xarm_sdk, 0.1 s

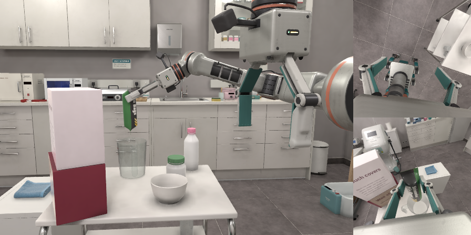R 672 -686 306, 87 -14 -47, -15 -99 1, 46. L 491 -61 286, 0 0 -100, 0 -100 0, 144. Camera 718 307 376, -21 -97 -15, -98 21 0
right.set_servo_cartesian([671.9, -686.3, 305.8, 179.1, -62.0, -7.9])
right.set_gripper_position(274)
left.set_servo_cartesian([491.5, -61.2, 286.3, 180.0, 0.1, 0.2])
left.set_gripper_position(850)

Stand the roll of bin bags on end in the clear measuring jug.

right.set_servo_cartesian([671.4, -685.0, 291.8, 179.1, -62.1, -7.8])
right.set_gripper_position(234)
left.set_servo_cartesian([491.3, -61.0, 286.3, 179.9, 0.1, 0.2])
